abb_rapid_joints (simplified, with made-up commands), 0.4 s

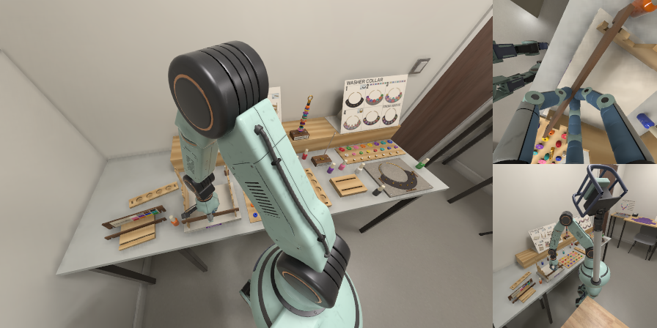R joints -9 26 130 -1 17 39, 355 59 885, 1 1 -100, 87 -48 0, 0, tips 0 -13 145, 5 2 146, -4 2 146. Torso joints 307. Base. Head -43 49. Camera 27 157 1557, 48 -45 -75, -68 -73 0
MoveAbsJ [-8.7,26.3,130.4,-0.9,17.3,38.5], v10, fine, tool0;
g_MoveTo 0.0;
Set_thumb [0.0,-13.2,144.9];
Set_index [5.2,2.4,145.8];
Set_middle [-4.4,2.4,146.1];
Set_torso [307.2];
Set_base [0.0,0.0,0.0];
Set_head [-43.0,48.8];

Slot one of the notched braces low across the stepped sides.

MoveAbsJ [-8.7,27.8,130.5,-1.0,15.8,38.7], v30, fine, tool0;
g_MoveTo 35.9;
Set_thumb [0.0,12.5,128.5];
Set_index [-28.2,-16.0,113.1];
Set_middle [28.8,-17.1,112.4];
Set_base [0.0,-0.1,0.0];
Set_head [-42.9,48.8];
